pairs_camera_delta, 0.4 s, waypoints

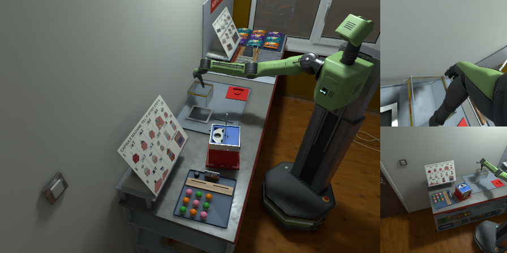R 64 -313 1877, 14 66 74, -42 -64 65, 96, tips 15 -16 121, 21 110 122, 4 111 123, -12 111 119. Base. Camera 1210, -2 -74 -67

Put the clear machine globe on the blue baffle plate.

position x=+5 y=+15 z=+29 rotation rx=-2.2 ry=+0.8 rz=-3.2 thumb thumb_x=+0 thumb_y=+0 thumb_z=+0 index index_x=+0 index_y=+0 index_z=+0 middle middle_x=+0 middle_y=+0 middle_z=+0 ring ring_x=+0 ring_y=+0 ring_z=+0 | base forward=+0 left=+0 turn_left=+0.0
